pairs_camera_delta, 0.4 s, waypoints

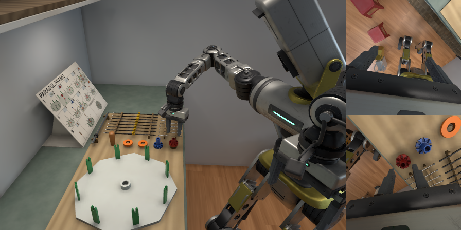R 5 73 1045, -3 85 52, -91 -23 33, 40. L 246 169 470, -3 86 52, -43 -48 77, 110. Base. Camera 701, 3 -86 -52

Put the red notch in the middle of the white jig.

R: position x=-2 y=+36 z=+23 | base forward=+0 left=+0 turn_left=+0.0
